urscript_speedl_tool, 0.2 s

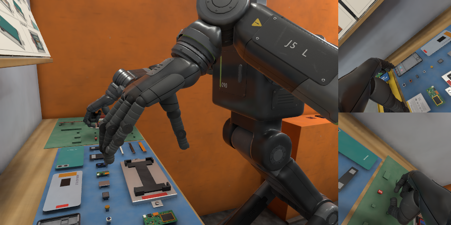R -280 271 858, -3 100 2, -96 -3 -28, 4, tips 17 33 106, 18 61 108, 6 44 74, -10 40 66, -22 39 59. L -29 129 323, 0 100 0, 95 -1 30, 96, tips 15 12 123, 21 -106 124, 4 -106 125, -13 -107 122, -28 -104 102. Base. Camera 316, 1 23 97, 100 -3 0

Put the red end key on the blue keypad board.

speedl(in_tool([0.086, 0.031, 0.054, -0.09, 0.07, 0.01]), a=5) # right
rq_move(244) # right
set_thumb([0.000, 0.000, 0.000]) # right
set_index([0.000, 0.000, 0.000]) # right
set_middle([0.000, 0.000, 0.000]) # right
set_ring([0.000, 0.000, 0.000]) # right
set_little([0.000, 0.000, 0.000]) # right
speedl(in_tool([-0.002, -0.002, 0.001, 0.00, 0.00, 0.00]), a=5) # left
rq_move(0) # left
set_thumb([0.000, 0.000, 0.000]) # left
set_index([0.000, 0.000, 0.000]) # left
set_middle([0.000, 0.000, 0.000]) # left
set_ring([0.000, 0.000, 0.000]) # left
set_little([0.000, 0.000, 0.000]) # left
set_base([0.000, 0.000, 0.00])
